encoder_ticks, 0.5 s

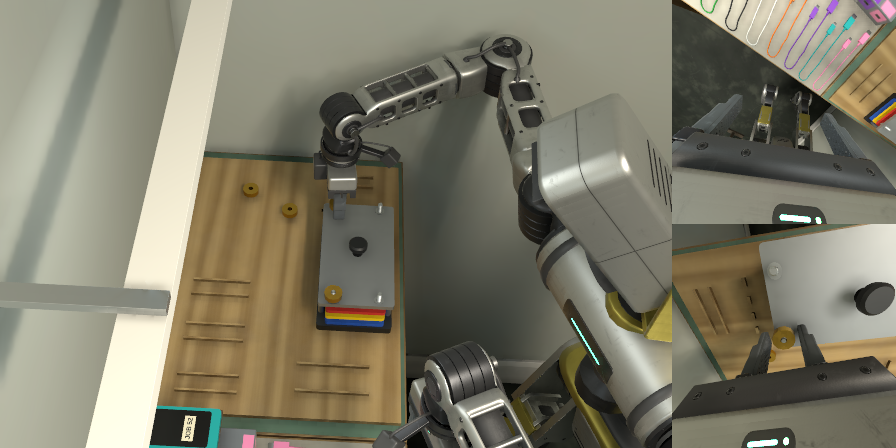R joints 77 106 -82 113 -88 85 22, 277 -496 919, 0 0 -100, 25 97 0, 38. L joints 109 30 -82 111 -68 100 -95, 347 75 1076, 0 0 -100, 0 -100 0, 110. Torso joints 383. Base. Camera 655 486 2103, -23 -60 -76, -95 31 4
2929,3251,1116,3335,1041,3017,2300,38,3292,2390,1116,3316,1279,3184,962,110,383,0,0,2048

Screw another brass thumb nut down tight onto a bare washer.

2940,3248,1107,3333,1038,3022,1588,38,3292,2390,1116,3316,1279,3184,962,110,383,0,0,2048
